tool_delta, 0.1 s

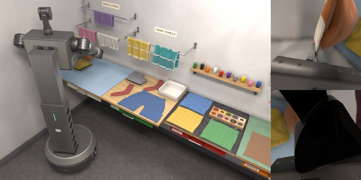R -522 1088 2266, 25 45 86, 27 -88 38, 8. L -629 1089 2343, 34 46 82, -27 88 -38, 8. Base. Camera 2112, 2 60 80, 100 -3 0

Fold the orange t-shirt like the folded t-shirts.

R500500500500500500499 L500500500500500500499 B500500500
